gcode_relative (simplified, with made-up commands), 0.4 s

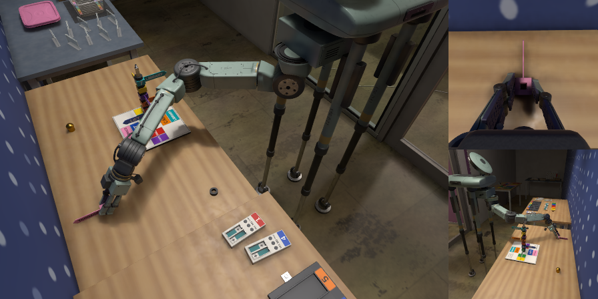R 951 -27 30, 57 -2 -82, -2 -100 0, 31. Base. Camera 881 638 944, -34 -56 -76, -86 52 0

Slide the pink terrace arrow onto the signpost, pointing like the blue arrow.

G91 G1 X-3.7 Y-3.7 Z17.1 A0.0 B0.0 C0.0 S23.0
